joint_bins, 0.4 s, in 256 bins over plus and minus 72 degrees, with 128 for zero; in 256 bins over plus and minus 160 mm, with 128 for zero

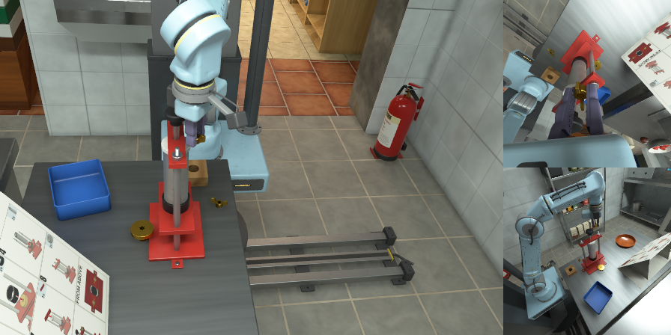R joints 2 20 -6 63 -38 119 77, 551 -53 321, 0 0 -100, 82 -57 0, 16. Torso joints 360. Camera 1186 -103 804, -74 19 -65, 16 98 11

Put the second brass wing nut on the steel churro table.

119 128 135 146 139 102 156 0 128
